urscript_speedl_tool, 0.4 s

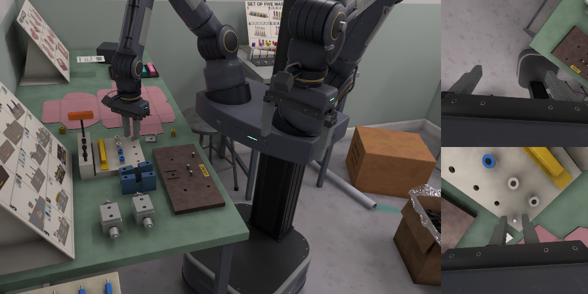R -237 590 1005, 0 100 0, -90 0 43, 24. L 162 346 602, 0 100 0, -75 0 66, 110. Base. Camera 633, 4 52 85, 100 -7 0

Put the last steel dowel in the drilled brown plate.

speedl(in_tool([0.000, 0.001, 0.011, 0.00, 0.00, 0.00]), a=5) # right
rq_move(254) # right
speedl(in_tool([0.000, 0.000, 0.000, 0.00, 0.00, 0.00]), a=5) # left
rq_move(0) # left
set_base([0.000, 0.000, 0.000])
